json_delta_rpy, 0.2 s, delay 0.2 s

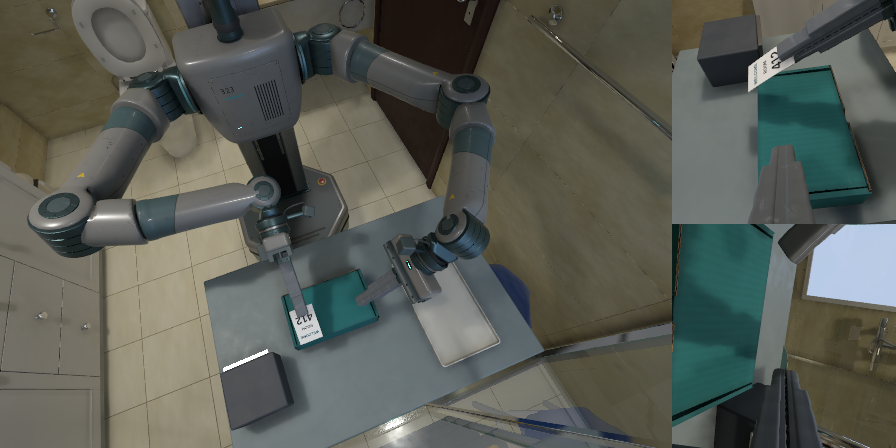R 720 -58 126, 89 -2 -46, 46 0 89, 0. L 744 75 106, 0 -71 -71, -100 0 0, 0. Base. Camera 903 -8 797, -46 12 -88, 35 93 -6

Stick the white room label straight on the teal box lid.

{"right": {"position": {"x": -8.8, "y": 7.9, "z": -8.3}, "rotation": {"roll": -0.2, "pitch": 0.2, "yaw": -0.1}}, "left": {"position": {"x": 0.1, "y": 0.5, "z": -0.1}}}
